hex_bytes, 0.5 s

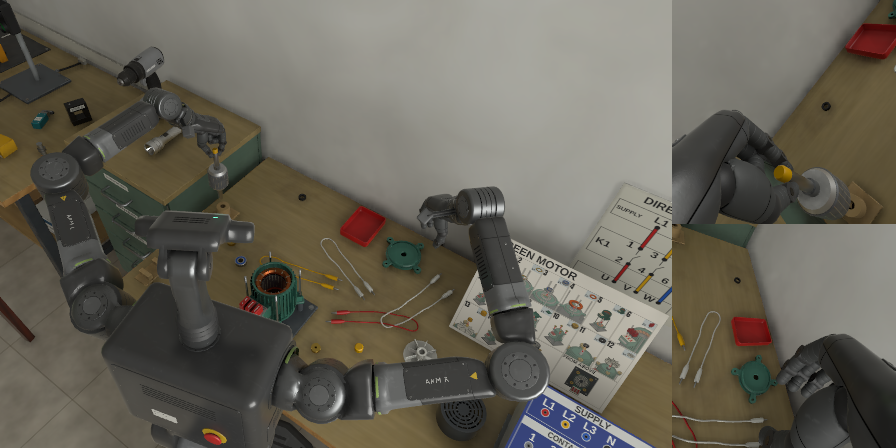R 266 874 755, 0 100 0, -27 0 96, 44, tips 15 17 124, 21 76 125, 4 76 125, -12 77 121, -28 79 109. L -292 957 1096, 0 100 0, -82 1 -57, 0, tips 14 -38 123, 16 -59 125, 7 -45 63, -10 -43 56, -22 -42 51. Base. Camera 1225, 4 75 66, 100 -5 0

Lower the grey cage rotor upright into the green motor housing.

800800800800800800889800800800800800800800800800800800800800800800A0E8377357FD802991FFF812808804800800800800800800800800800800800800800800800
